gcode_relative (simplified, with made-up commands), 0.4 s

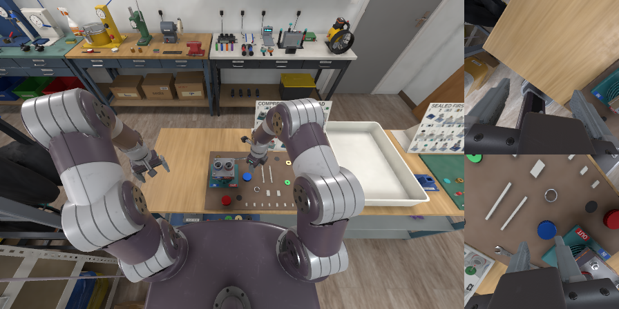R 440 -108 146, 0 1 -100, -78 63 1, 40. L 364 332 216, 1 0 -100, 49 -87 0, 94. Base. Head 0 55. Camera 15 1 861, 57 0 -82, 0 -100 0

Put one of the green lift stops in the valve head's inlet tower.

T1 G91 G1 X-26.8 Y-87.5 Z-17.1 A-0.1 B-0.3 C-15.4 S39.8
